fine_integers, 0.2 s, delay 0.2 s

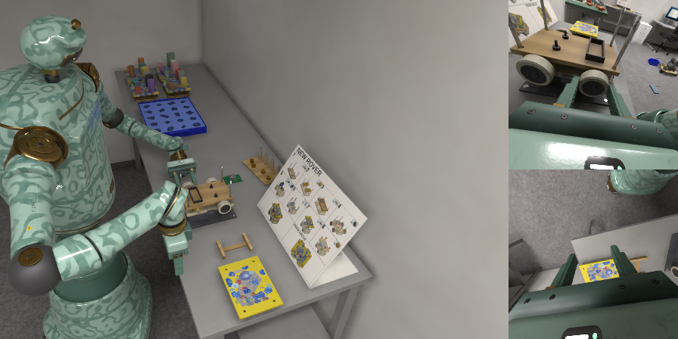R 376 -366 223, 1 0 -100, -26 97 0, 62. L 396 124 69, 25 -91 -32, -96 -26 0, 50. Base. Camera 447 -1028 1008, 14 79 -59, 99 -13 6
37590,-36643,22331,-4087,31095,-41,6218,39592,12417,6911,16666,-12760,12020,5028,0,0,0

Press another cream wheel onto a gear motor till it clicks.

37614,-36638,22325,-4088,31096,-42,6218,39958,10953,6929,16681,-12769,12005,3834,-7,14,11
